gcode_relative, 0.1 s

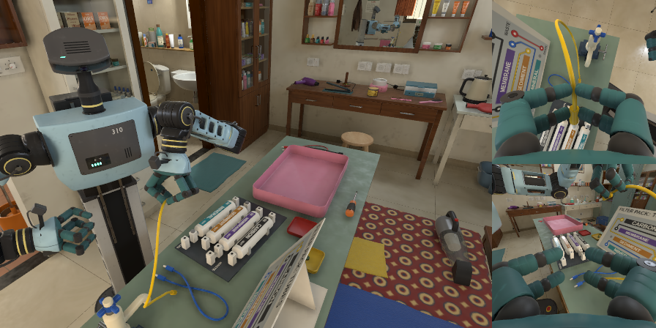R 358 -123 271, 11 98 -15, 99 -11 -1, 25, tips 19 -21 109, 19 21 108, -19 21 108, -19 -21 108. L 490 26 335, 24 -34 -91, -83 -56 -1, 1, tips 19 8 109, 19 -9 108, -19 -12 108, -19 13 108. Base. Camera 1044 -182 764, -68 55 -49, 64 77 -1

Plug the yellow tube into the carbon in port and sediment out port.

T1 G91 G1 X1.8 Y0.5 Z-4.6 A0.7 B-0.1 C-0.2 S24.4
T1 M100 (thumb) 0.0 -1.2 0.9
T1 M100 (index) 0.0 0.6 1.3
T1 M100 (middle) 0.0 0.6 1.3
T1 M100 (ring) 0.0 -0.8 1.3
T2 G91 G1 X-9.4 Y4.8 Z22.7 A-3.2 B-2.0 C-0.2 S0.0
